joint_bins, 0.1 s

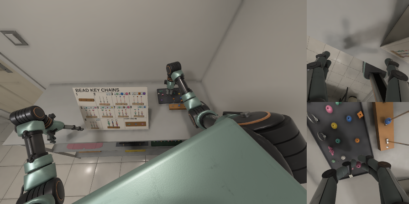R joints 26 20 83 19 -109 -147, 537 -374 868, 0 0 -100, -81 58 0, 6, tips 0 -12 145, 12 8 146, -12 14 147. L joints 23 17 90 17 -113 90, 522 340 876, 0 0 -100, 0 -100 0, 126, tips 0 75 145, 12 -74 147, -12 -74 147. Torso joints 734. Base. Camera 120 -32 1486, 52 -26 -81, -44 -90 0

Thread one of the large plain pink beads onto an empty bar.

128 128 128 127 128 128 5 128 128 128 128 128 128 128 128 128 128 128 127 128 128 128 255 128 128 128 128 128 128 128 128 128 128 128 130 128
